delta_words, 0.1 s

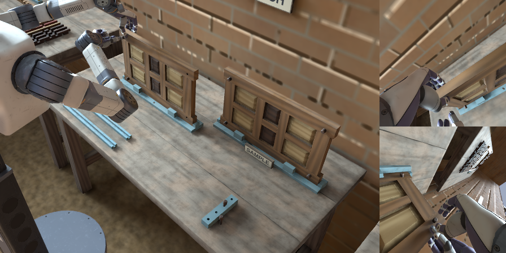R -321 823 1511, 71 16 68, -67 43 60, 23, tips 15 28 125, 23 66 125, 6 66 126, -10 41 66, -21 39 59. L -264 814 1541, -1 100 -3, -72 -3 -69, 21, tips 15 -29 124, 21 -65 126, 4 -66 126, -13 -67 121, -27 -65 109. Base. Camera 1098, 0 66 75, 100 -1 0

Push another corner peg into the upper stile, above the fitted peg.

R left 2 near 27 tipnear 1 cw 2 tipleft 3t500500500i500500500m500500500r500500500l500500500 L left 1 down 1 tipaway 0 open 4t500503500i500497500m500497500r501496500l500496500 B500500500
